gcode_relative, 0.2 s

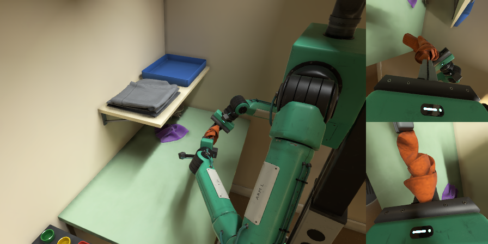R 438 -40 237, 49 37 -79, 83 7 55, 14. L 387 64 280, 26 -93 -27, 9 -26 96, 3. Base. Camera 63 836 953, 43 -71 -56, -85 -53 2

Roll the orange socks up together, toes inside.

T1 G91 G1 X0.0 Y0.0 Z0.0 A0.0 B0.0 C0.0 S11.6
T2 G91 G1 X3.7 Y-8.9 Z-3.0 A-1.3 B5.6 C1.7 S4.2
